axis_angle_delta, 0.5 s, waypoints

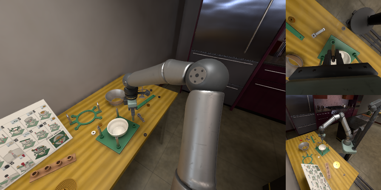R 529 50 158, 0 0 -100, -99 13 0, 14. Base. Camera 16 127 702, 75 -21 -62, -26 -96 0

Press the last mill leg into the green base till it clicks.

position: 0.1 -0.2 -3.8; rotation: -0.43 -0.87 -0.25 0.3; gripper: 0.0
base: 0.0 0.0 0.0
